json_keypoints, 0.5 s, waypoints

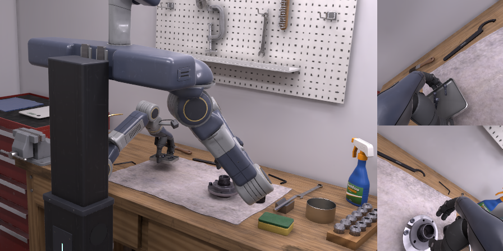R 439 -113 120, 0 0 -100, 98 -19 0, 48, tips 15 15 125, 24 79 126, 6 78 125, -10 40 66, -22 39 59. L 503 212 51, 0 2 -100, -99 -17 0, 71, tips 15 -5 125, 24 -91 126, 6 -90 125, -10 -43 56, -22 -42 51. Base. Camera -932 -956 677, 78 57 -26, 60 -80 4
{"right": {"points": [439.5, -113.2, 239.9, 405.9, -106.9, 119.8, 473.1, -119.9, 119.9], "thumb": [15.2, 15.0, 124.6], "index": [24.1, 78.7, 125.8], "middle": [6.4, 78.0, 125.5], "ring": [-9.6, 40.3, 65.9], "little": [-21.6, 39.5, 59.1]}, "left": {"points": [503.2, 210.1, 171.3, 458.3, 204.5, 51.3, 547.7, 219.5, 51.3], "thumb": [15.1, -4.9, 124.6], "index": [23.5, -91.0, 126.0], "middle": [6.3, -90.1, 125.2], "ring": [-10.2, -42.5, 55.9], "little": [-21.9, -41.9, 51.0]}, "base": [0.0, 0.0, 0.000]}

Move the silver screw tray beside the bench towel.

{"right": {"points": [439.5, -113.0, 239.9, 405.8, -106.7, 119.9, 473.2, -119.8, 119.9], "thumb": [15.2, 15.1, 124.6], "middle": [6.3, 78.1, 125.4], "ring": [-9.6, 40.3, 65.4], "little": [-21.4, 39.5, 59.2]}, "left": {"points": [477.4, 178.8, 166.3, 443.1, 201.4, 47.3, 513.7, 173.6, 45.9], "thumb": [14.6, -17.0, 124.7], "index": [23.4, -88.4, 126.1], "middle": [6.2, -79.8, 124.3], "ring": [-10.7, -42.1, 56.4], "little": [-21.1, -41.1, 51.7]}}
